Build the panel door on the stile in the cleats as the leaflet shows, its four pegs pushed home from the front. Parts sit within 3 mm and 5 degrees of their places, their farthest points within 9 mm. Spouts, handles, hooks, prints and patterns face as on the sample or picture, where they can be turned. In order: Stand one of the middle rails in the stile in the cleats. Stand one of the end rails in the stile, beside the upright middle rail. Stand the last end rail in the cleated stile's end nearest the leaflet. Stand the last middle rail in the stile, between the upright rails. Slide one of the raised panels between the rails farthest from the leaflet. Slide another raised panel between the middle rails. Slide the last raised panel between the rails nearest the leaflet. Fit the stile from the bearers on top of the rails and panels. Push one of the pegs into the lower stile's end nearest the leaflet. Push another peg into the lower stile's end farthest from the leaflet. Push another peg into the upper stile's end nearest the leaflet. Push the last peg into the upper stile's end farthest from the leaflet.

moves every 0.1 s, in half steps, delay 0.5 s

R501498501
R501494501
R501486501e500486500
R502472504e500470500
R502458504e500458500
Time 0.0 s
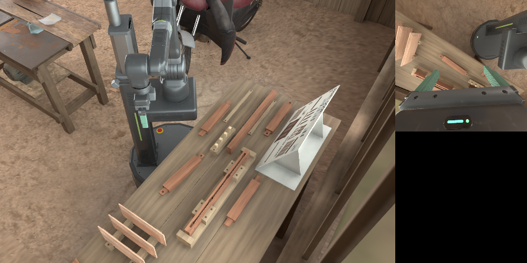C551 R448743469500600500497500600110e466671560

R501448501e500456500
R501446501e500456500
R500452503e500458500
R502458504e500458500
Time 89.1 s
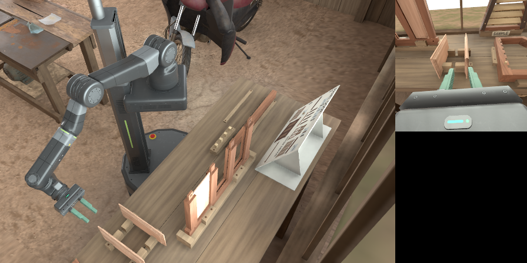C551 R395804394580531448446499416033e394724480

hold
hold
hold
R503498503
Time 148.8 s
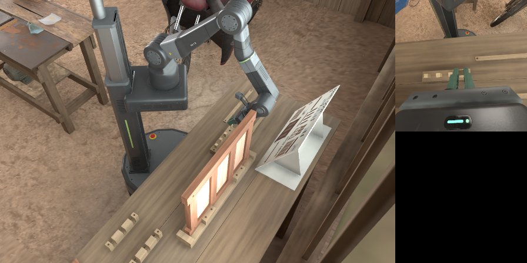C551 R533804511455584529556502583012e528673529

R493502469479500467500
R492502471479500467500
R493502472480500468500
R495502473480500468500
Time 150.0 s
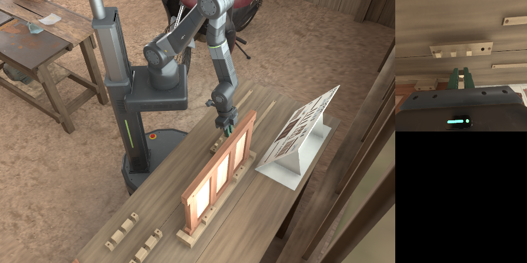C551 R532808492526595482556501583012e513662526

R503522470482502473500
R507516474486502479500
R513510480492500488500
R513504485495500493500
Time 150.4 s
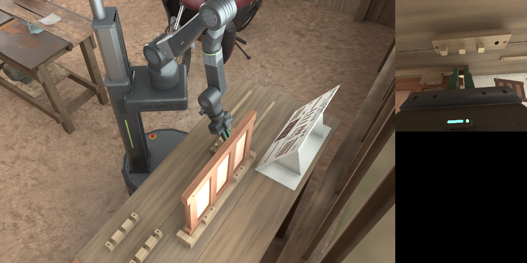C551 R531811486543585469557501582012e517672514

R509502490
R504500496
hold
hold
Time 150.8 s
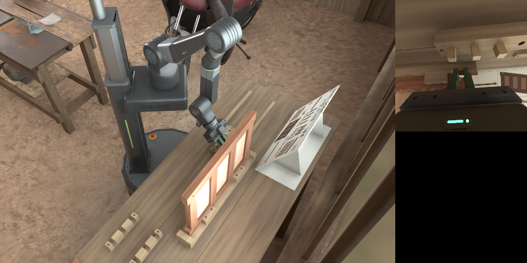C551 R532816479557572460558500582012e520684504

R503494497
R508490491
R512492490
R512494490
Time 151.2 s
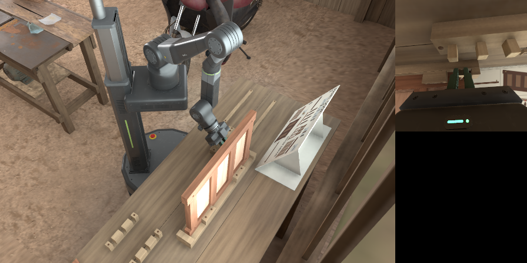C551 R533816477558570459558500582012e520685504

R514496491499500499500
R515496489
R519496488497500497500
R522496485
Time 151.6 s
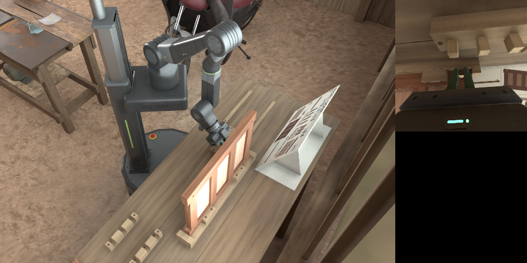C551 R535815476558570459558500582012e519683504

R526496483
R527498482
R527498482
R527496482
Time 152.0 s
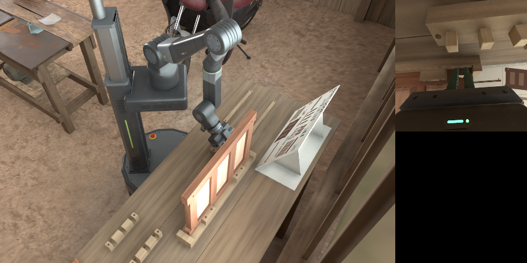C551 R536815475557571459558500581012e519683505

R529496480497500494500
R527496482
R523496486
R519496488
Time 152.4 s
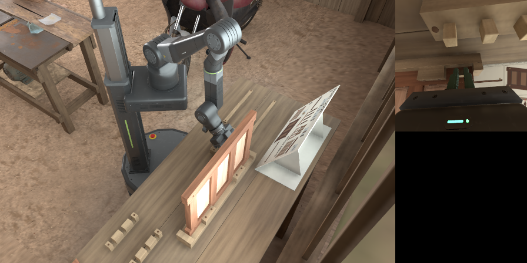C551 R539815473557571459558500581012e520682506

R512498492
R507498498497498497500
R503498500499498499500
R501498501500500500500
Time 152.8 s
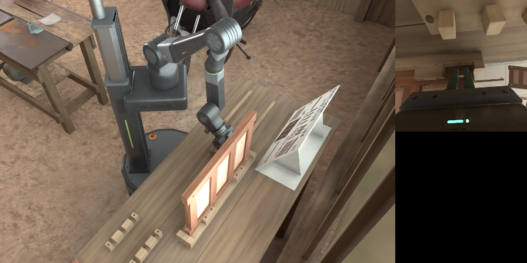C551 R541815472557571459558500581012e520682506

R501498501
hold
hold
R501498501499500499518
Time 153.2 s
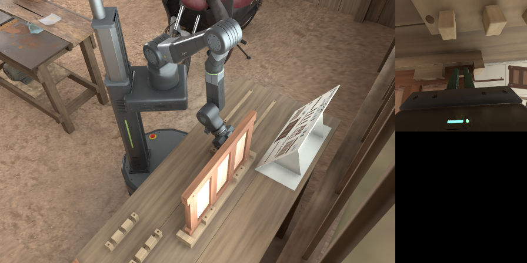C551 R541815471558571459558500582012e520683505

hold
hold
hold
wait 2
R490490508
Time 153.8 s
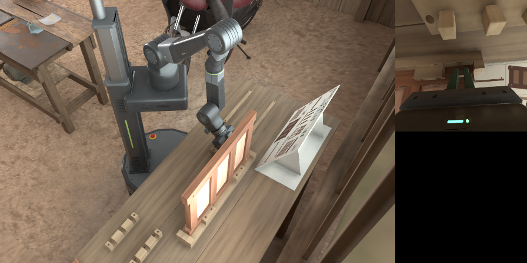C551 R541815471558570459558500581022e520683506

R477474517
R469462528503498506500
R466460537508498512500
R474470541512498519500
R486488539517498526500
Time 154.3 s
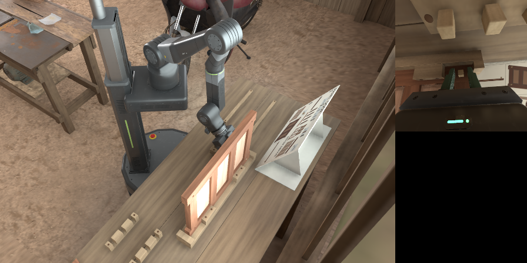C551 R540813472558570459558500581030e520682506

R496502534518498530500
R499506531520498532500
R499504531521498533500
R497500533520500534500
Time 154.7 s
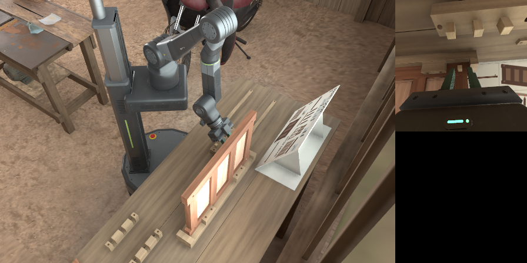C551 R534807479552577463557500582030e514671513

R496498531518500533500
R493498531518500533500
R493500531517498535500
R496500534516498533500
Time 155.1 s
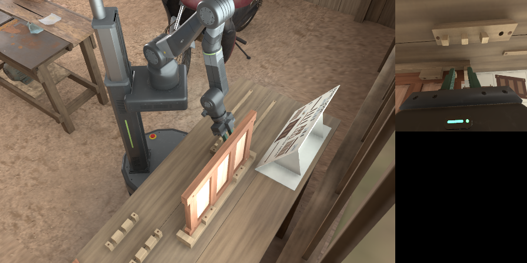C551 R534808486533591476556501583030e513664521

R499500537516498533500
R503502541517500535500
R506504544516500536500
R506504544514498535500
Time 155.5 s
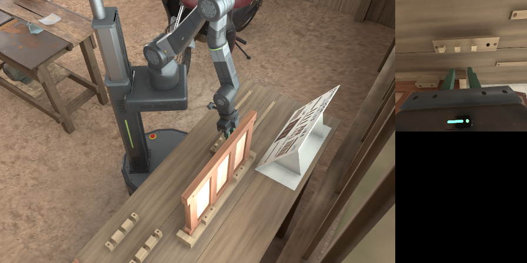C551 R533808493506599491554504584030e514663527

R503502541516500533500
R499498537518502533500
R494494527518502533500
R487488518521504530500
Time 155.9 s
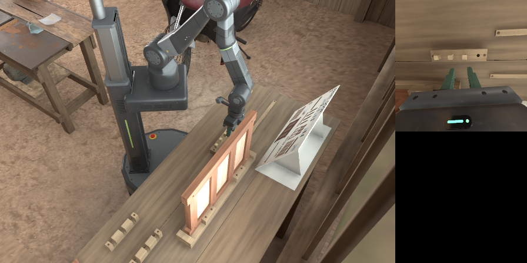C551 R534808500484599501553508585030e521666531

R479484508524506527500
R476480497525508526500
R474484490526510521500
R477492487526510516500
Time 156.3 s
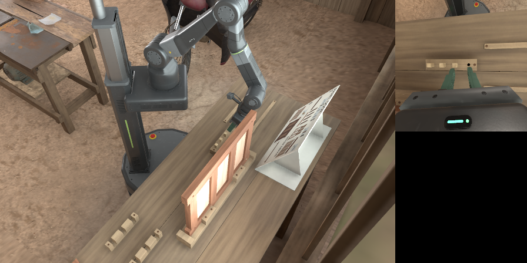C551 R534808508458589515551510586030e529673532

R483502489520508510500
R488512495510504507500
R493516499504502504500
R496512499
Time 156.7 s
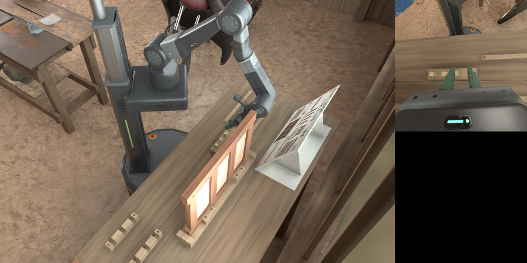C551 R530805507446578531554504584030e531679525

R497506500
hold
hold
hold
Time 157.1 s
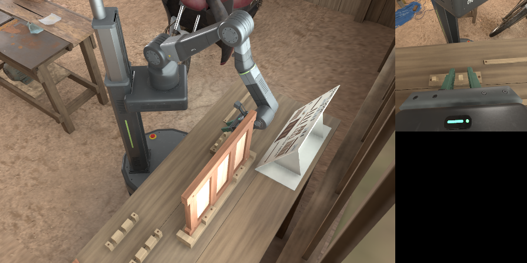C551 R527807505443571541557499582030e532685519

R499518501
R499538499
R499540499
R499528499501498499500
R499516501
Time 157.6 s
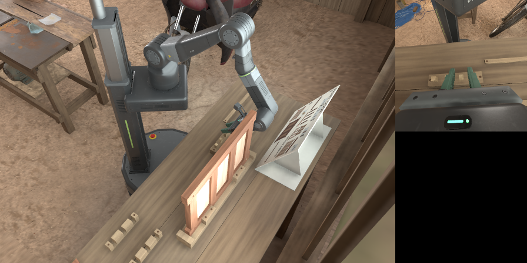C551 R527808505443571541557499582030e533686518

R499510501
hold
hold
hold
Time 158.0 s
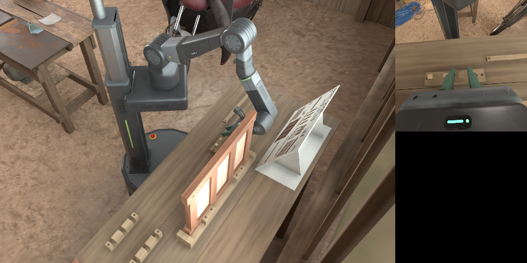C551 R527815505442571541557499582030e535692516

R499498501500500500470
hold
hold
hold
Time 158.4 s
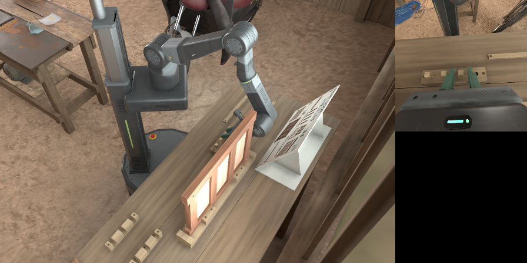C551 R527817505443571541557498582030e536693516

hold
hold
R497488503
R497468503
R499450501496500499500
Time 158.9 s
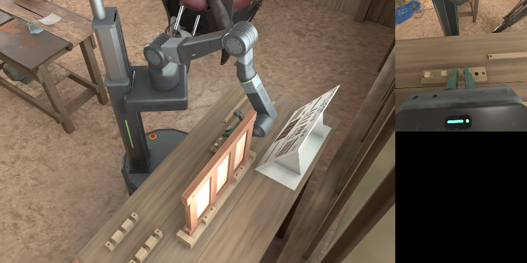C551 R527817505442571541557498582012e536693516

R499446504494498497500
R502456507487494494500
R502476507478492485500
R504494504474490481500
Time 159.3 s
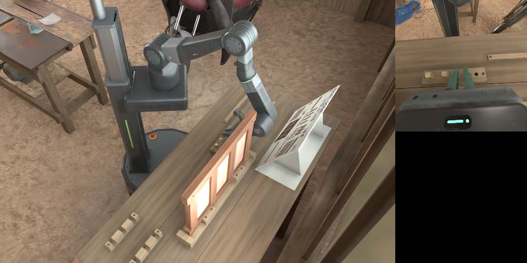C551 R527814505443571541557498582012e535691517

R504504501473488476500
R503506494477490471500
R498506485480490468500
R490504472484492467500
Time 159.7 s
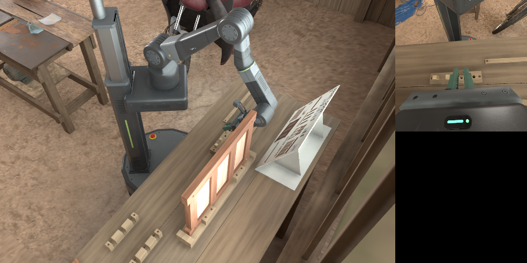C551 R528805505445578532554503584012e530679523

R484500458487494467500
R469494442490498464500
R456490427491500465500
R445488418491502468500
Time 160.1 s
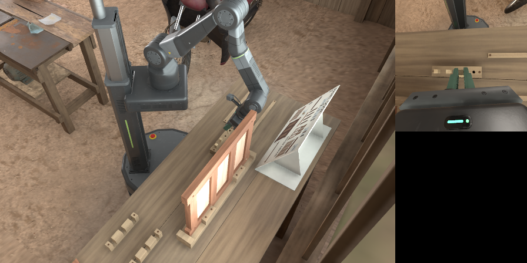C551 R528807504461591514548508587012e525671529

R441486416490504472500
R438484416490504475500
R435486417489504476500
R437486415488506478500
